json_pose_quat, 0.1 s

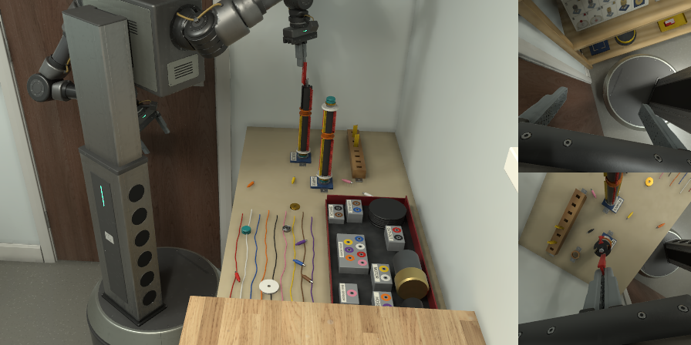R 452 -295 1125, -2 -14 -99, -99 11 0, 3. L 134 105 808, 30 -34 -89, -95 -18 -25, 110. Base. Camera -969 -1387 1814, 63 57 -53, 67 -74 1
{"right": {"position": [0.452, -0.295, 1.125], "rotation": [0.053, 0.664, -0.745, 0.046], "gripper": 0.003}, "left": {"position": [0.134, 0.105, 0.808], "rotation": [0.031, 0.732, -0.639, 0.233], "gripper": 0.110}, "base": [0.000, 0.000, 0.000]}

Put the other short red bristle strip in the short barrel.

{"right": {"position": [0.453, -0.295, 1.119], "rotation": [0.053, 0.664, -0.744, 0.046], "gripper": 0.000}, "left": {"position": [0.134, 0.106, 0.807]}}
